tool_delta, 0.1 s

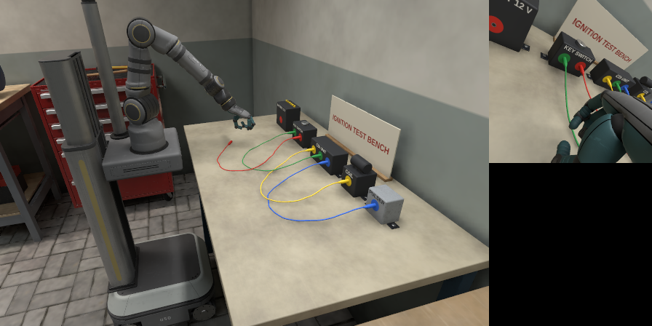R -16 473 1166, 4 99 11, 93 0 -36, 11, tips 15 23 90, 14 56 91, 6 37 62. Base. Camera 535, -2 47 88, 100 3 0

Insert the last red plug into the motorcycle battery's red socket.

R500501501500500500501t500500500i500500500m500499499 B476497500
